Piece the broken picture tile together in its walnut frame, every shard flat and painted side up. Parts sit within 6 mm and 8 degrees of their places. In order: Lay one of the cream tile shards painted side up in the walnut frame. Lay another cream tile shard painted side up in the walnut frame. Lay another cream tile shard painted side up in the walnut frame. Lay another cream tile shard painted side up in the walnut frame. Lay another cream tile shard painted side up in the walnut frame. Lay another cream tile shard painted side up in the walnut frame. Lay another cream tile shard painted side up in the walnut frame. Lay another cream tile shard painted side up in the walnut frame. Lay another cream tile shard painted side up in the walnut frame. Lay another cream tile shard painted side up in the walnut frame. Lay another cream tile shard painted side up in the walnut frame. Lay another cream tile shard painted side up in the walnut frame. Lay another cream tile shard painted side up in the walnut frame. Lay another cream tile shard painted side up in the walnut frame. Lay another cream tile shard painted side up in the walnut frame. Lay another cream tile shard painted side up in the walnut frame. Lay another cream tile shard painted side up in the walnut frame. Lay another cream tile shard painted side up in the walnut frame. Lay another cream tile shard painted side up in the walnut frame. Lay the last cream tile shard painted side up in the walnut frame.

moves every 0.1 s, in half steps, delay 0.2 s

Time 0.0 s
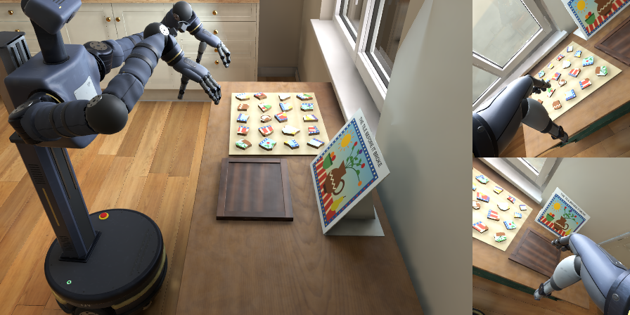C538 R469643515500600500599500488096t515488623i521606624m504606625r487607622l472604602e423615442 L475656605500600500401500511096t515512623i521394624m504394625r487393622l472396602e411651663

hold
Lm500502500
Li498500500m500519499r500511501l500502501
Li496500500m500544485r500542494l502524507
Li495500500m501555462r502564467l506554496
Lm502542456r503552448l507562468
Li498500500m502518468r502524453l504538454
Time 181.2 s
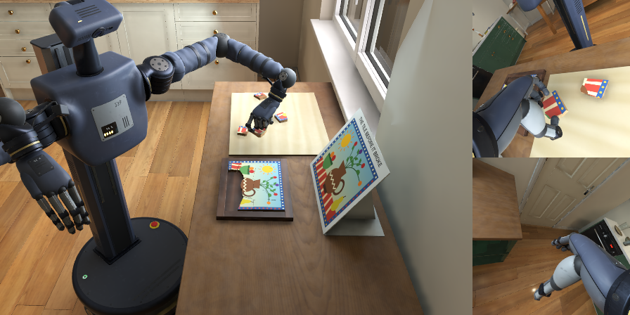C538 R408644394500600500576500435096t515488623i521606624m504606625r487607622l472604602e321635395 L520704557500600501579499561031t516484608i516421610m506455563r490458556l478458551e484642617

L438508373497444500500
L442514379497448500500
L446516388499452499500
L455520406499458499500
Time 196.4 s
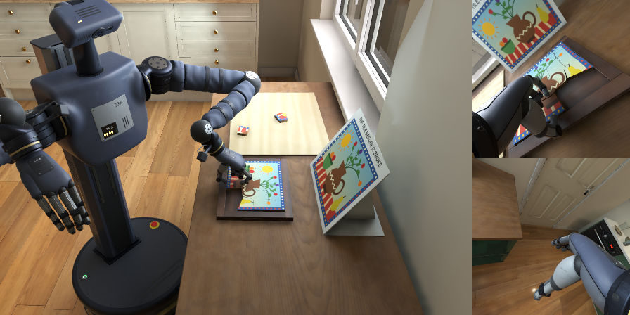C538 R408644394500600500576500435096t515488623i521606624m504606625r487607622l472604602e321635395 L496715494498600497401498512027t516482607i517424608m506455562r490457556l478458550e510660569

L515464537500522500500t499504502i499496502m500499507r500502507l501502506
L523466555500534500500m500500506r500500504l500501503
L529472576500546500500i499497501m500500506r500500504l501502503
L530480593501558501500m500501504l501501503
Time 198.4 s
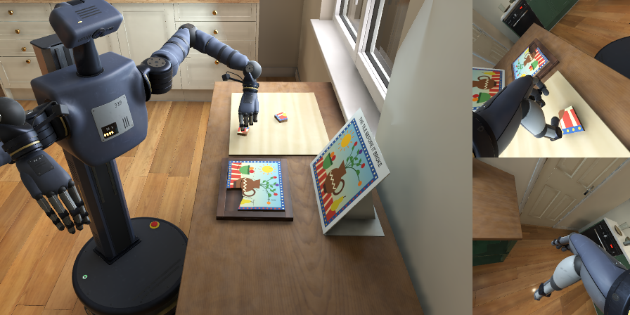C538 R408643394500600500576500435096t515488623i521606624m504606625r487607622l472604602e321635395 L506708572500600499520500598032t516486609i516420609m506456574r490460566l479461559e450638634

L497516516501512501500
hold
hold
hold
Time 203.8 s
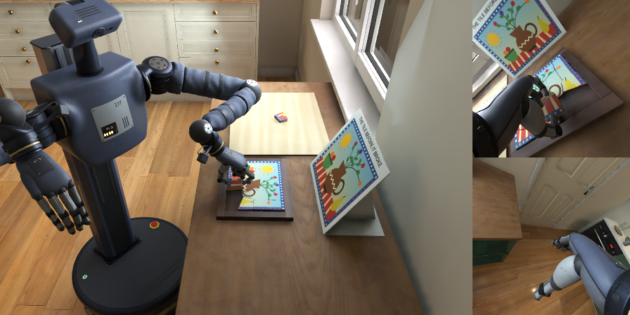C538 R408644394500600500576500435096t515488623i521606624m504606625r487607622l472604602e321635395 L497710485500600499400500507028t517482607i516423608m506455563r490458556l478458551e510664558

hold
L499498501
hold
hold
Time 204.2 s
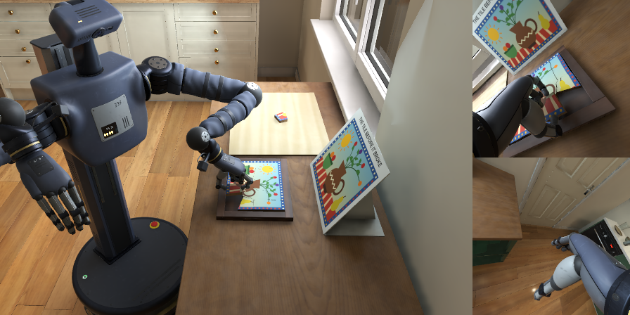C538 R408644394500600500576500435096t515488623i521606624m504606625r487607622l472604602e321635395 L496712482500600499400500501028t517482607i516423608m506455563r490458556l478458551e510663553

L500502500
L499506501493502499500
L499510501489502501500
L499510501492500501500
L501508501
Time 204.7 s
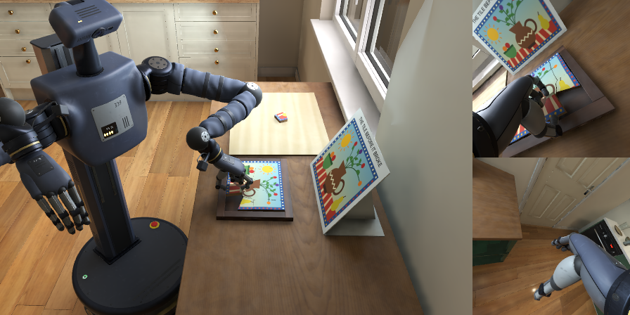C538 R408644394500600500576500435096t515488623i521606624m504606625r487607622l472604602e321635395 L496713482500600498400500502028t517482607i516423608m506455563r490458556l478458551e510664554

L501508501
L503508503
L501508501
L501506501
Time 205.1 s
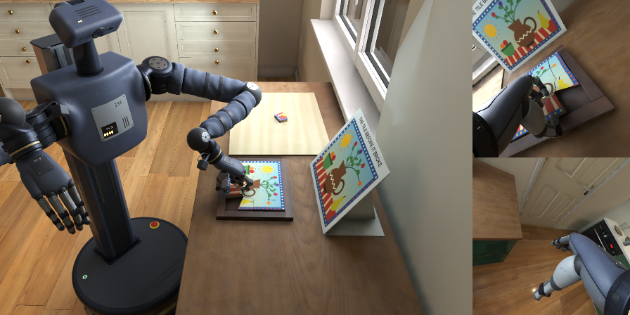C538 R408644394500600500576500435096t515488623i521606624m504606625r487607622l472604602e321635395 L496715482500600494400500502028t517482607i516423608m506455563r490458556l478458551e510665556

L499506501
L500504503
L499502501
hold
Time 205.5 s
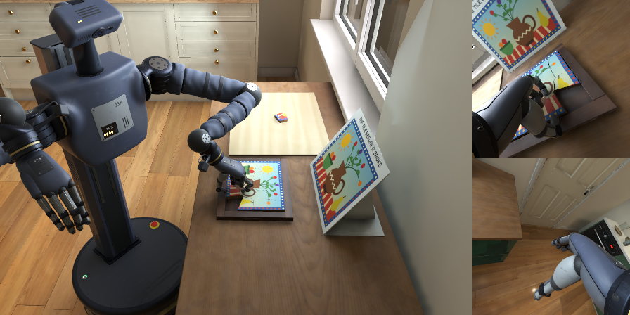C538 R408644394500600500576500435096t515488623i521606624m504606625r487607622l472604602e321635395 L496716483500600494400500502028t517482607i516423608m506455563r490458556l478458551e510666557

hold
Lt499494499r500499500
Lt499497499i500504499
Lt501500500i500499500r500501500
Lt500501500i500498500r500501500
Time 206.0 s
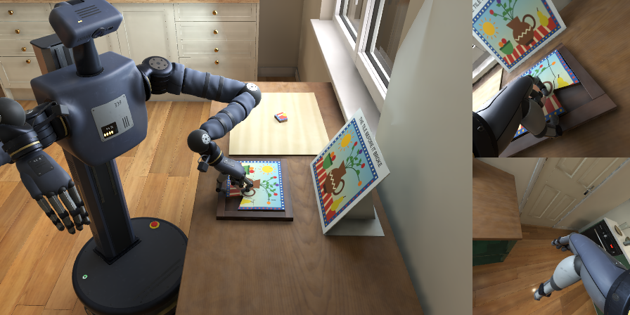C538 R408644394500600500576500435096t515488623i521606624m504606625r487607622l472604602e321635395 L496717483500600494400500502028t516482607i516423608m506455563r490458556l478458551e510666557

Lt500502500i500498501
hold
hold
Li499498501
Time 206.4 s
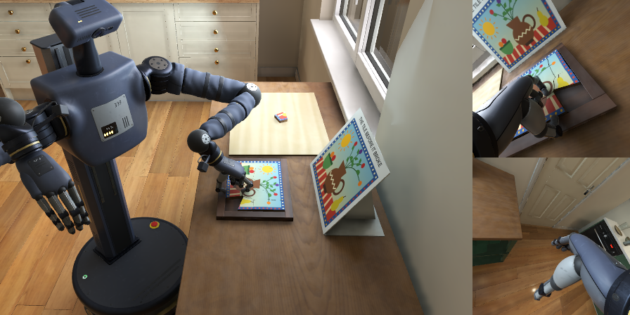C538 R408644394500600500576500435096t515488623i521606624m504606625r487607622l472604602e321635395 L496717483500600494400500502030t516484607i516422608m506455563r490458556l478458551e510666557

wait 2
L501482501i499497501
L503466503
L506460511t500500501i500500499m500501504r500501502l500501501
L512462526t499500500i500501500m500501511r500502510l501503509
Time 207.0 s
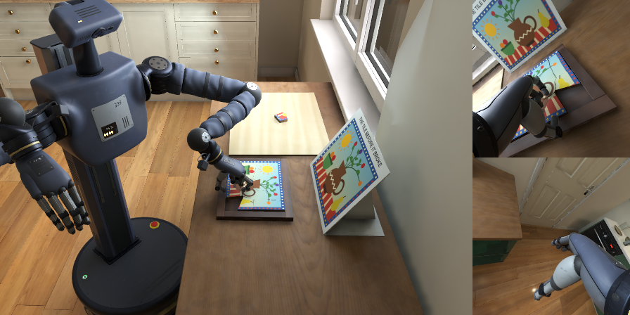C538 R408644394500600500576500435096t515488623i521606624m504606625r487607622l472604602e321635395 L496714483500600494400500502032t516485607i515420609m506455563r490458556l478458551e510665557

L520464547500498500500t500497500i501504500m500501510r500501509l501503508e502468552
L528468568501496499500t499500500i500501500m500500507r500500507l501501507
L538476587503496500500t500498500i500503499m500500502l500500502
L544482601501494501500t500496500i500504499m500500497r500500498l500499498
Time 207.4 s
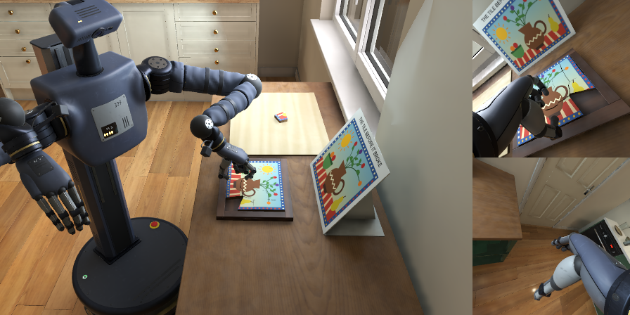C538 R408644394500600500576500435096t515488623i521606624m504606625r487607622l472604602e321635395 L499706491500600494400500501029t516483607i516422609m506456573r490460565l479461558e511660563

L546490611501494501500i501505498r500500497l501500497
L550496616501494501500t501495499i501505498
L550498619503494500500t500504500i500497500m500500503r500500502l500500502
L551500620503494500500t500505500r500500502l500500502
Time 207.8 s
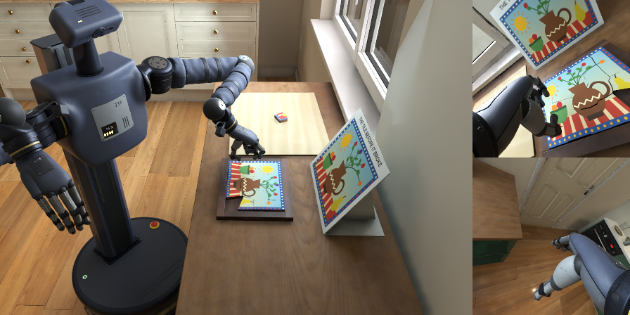C538 R408644394500600500576500435096t515488623i521606624m504606625r487607622l472604602e321635395 L509703513500600495400500497023t516480607i516426607m507456571r490460563l479461557e505653589

L553500619503494500500
L553498619501494499500r500500501l500500501
L550500619500492500500e402462571
L550500619501492501500e407468559
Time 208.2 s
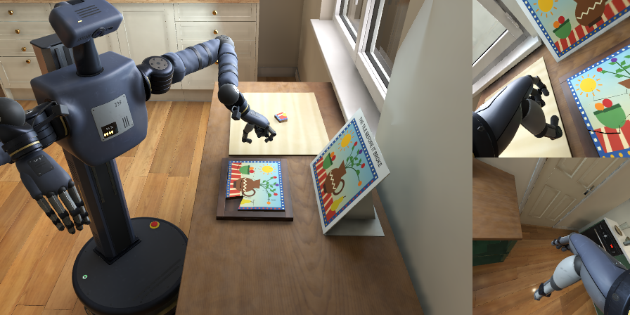C538 R408644394500600500576500435096t515488623i521606624m504606625r487607622l472604602e321635395 L520703539500600497400500493029t516484607i516423608m506456574r490460565l479461559e486644615

L551500617503494500500e418474545
L551500617503494500500
L551504617503494500500
L551508617501494499500
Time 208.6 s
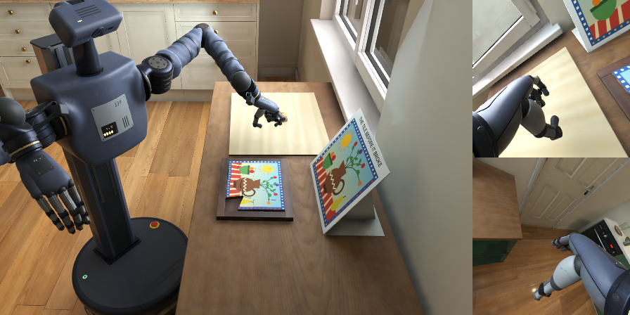C538 R408643394500600500576500435096t515488623i521606624m504606625r487607622l472604602e321635395 L531703564500600498401500488029t516484607i516423608m506456574r490460566l479461559e466636628

L548516612501494499500
L543522602501494501500e486496504
L536528586501494501500e496502502
L530530569501496499500e504502498
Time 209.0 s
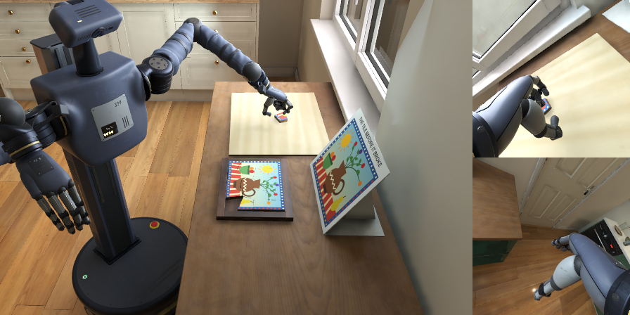C538 R408644394500600500576500435096t515488623i521606624m504606625r487607622l472604602e321635395 L541705589500600499401500484030t516484607i516423608m506456574r490460566l479461559e456631632

L521528548e507504498
L513524530501498499500
L505516515
hold
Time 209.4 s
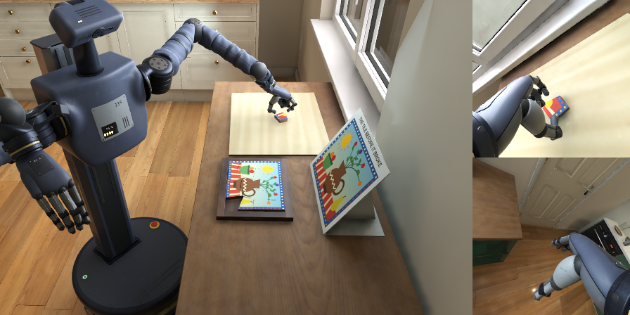C538 R408643394500600500576500435096t515488623i521606624m504606625r487607622l472604602e321635395 L547712603500600500402500481030t516484607i516423608m506456574r490460566l479461559e456632632

L500500500
hold
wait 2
L501510499
L501520499
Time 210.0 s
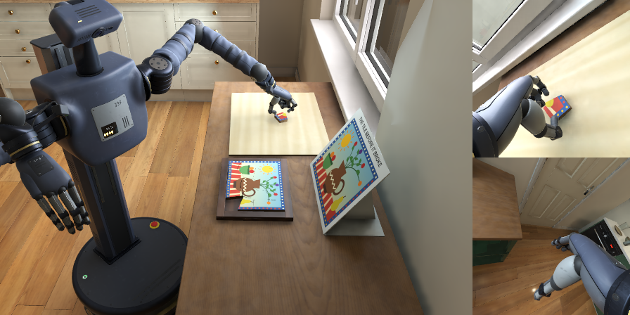C538 R408644394500600500576500435096t515488623i521606624m504606625r487607622l472604602e321635395 L548713604500600500402500481030t516484607i516423608m506456574r490460566l479461559e457632632

L500522500
L500518500
L500512500
L500506500
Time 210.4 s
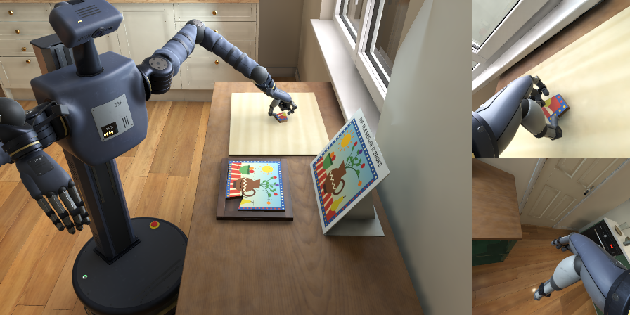C538 R408644394500600500576500435096t515488623i521606624m504606625r487607622l472604602e321635395 L548716604500600500402500481030t516484607i516423608m506456574r490460566l479461559e458633631

hold
hold
Lt500498499i500504500
Lt500496499i500505500
Li500505500
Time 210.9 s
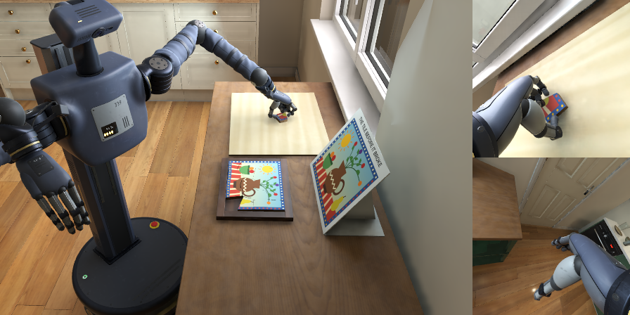C538 R408644394500600500576500435096t515488623i521606624m504606625r487607622l472604602e321635395 L548718604500600500402500481030t516484607i516423608m506456574r490460566l479461559e459633631

Lt501495500i501505500
Lt500498500i500502499
Lt500496499i501504498m500500498r500500499l500500499
L500502500t500493498i501507497m500500497r500500497l500500497
Lm500500497l501500497
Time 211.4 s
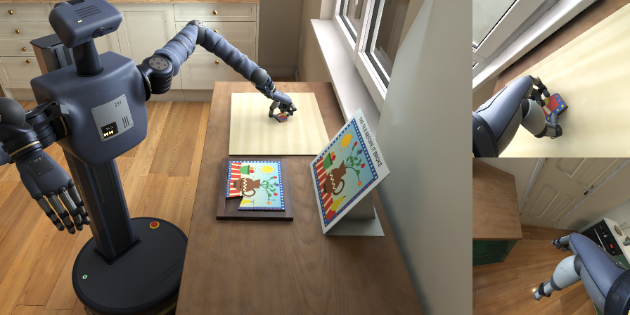C538 R408644394500600500576500435096t515488623i521606624m504606625r487607622l472604602e321635395 L548718604500600500402500481026t516482607i516426608m506456574r490460566l479461559e459633631

Lm500500497r500500497
Lm500500497r500500497l501499498
Lm500500497l500500498
Lm500500497r500500497l500500498
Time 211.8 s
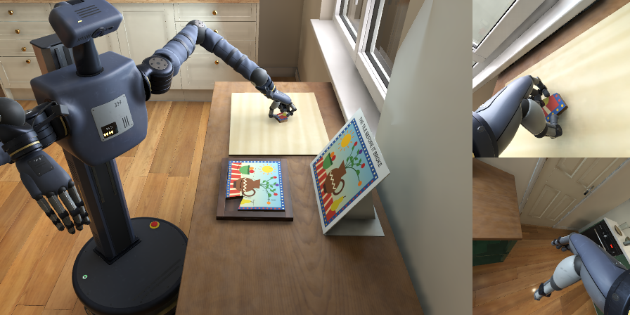C538 R408644394500600500576500435096t515488623i521606624m504606625r487607622l472604602e321635395 L548718604500600500402500481025t516482607i516426608m507456570r490460562l479461556e459633631

Lm500500497r500500497l500500498
L500500500
L500496500m500500497r500499498l500499498
L500490500
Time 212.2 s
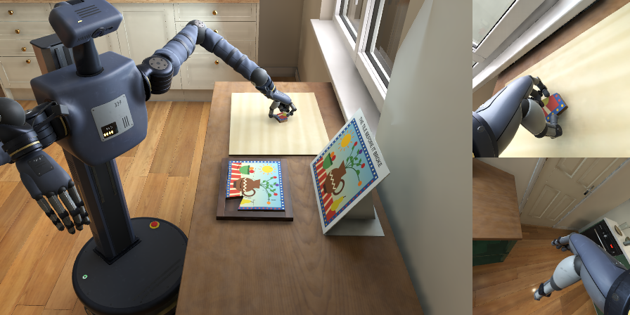C538 R408644394500600500576500435096t515488623i521606624m504606625r487607622l472604602e321635395 L548718604500600500402500481026t516482607i516426608m507456566r491460559l479460554e459633631

L500480500
L500470497m500499498r499499499l500499499
L493464486
L487464470500502500500
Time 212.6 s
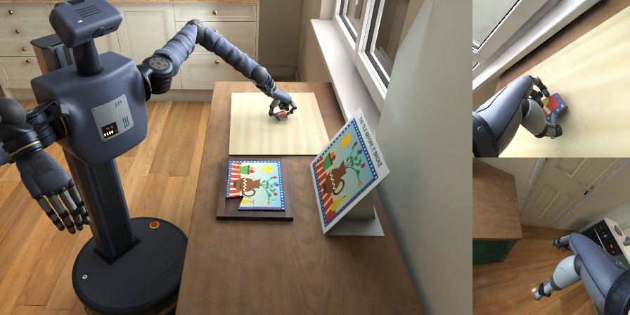C538 R408644394500600500576500435096t515488623i521606624m504606625r487607622l472604602e321635395 L548715604500600500402500481026t516482607i516426608m507456564r491459558l479459552e458633631

L480464447500504500500r500499499
L471468427500506500500
L462474405499508501500e506510500
L455482388499510501500
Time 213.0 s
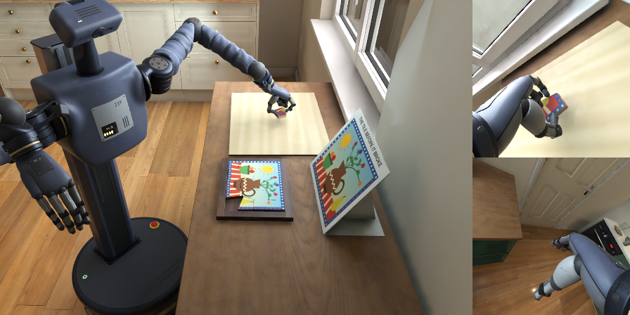C538 R408643394500600500576500435096t515488623i521606624m504606625r487607622l472604602e321635395 L545707595500600500402500483026t516482607i516426608m507455562r490458557l478459551e456631632

L451490377500512500500
L450496370500512500500
L448500369499512501500
L448500369499512501500
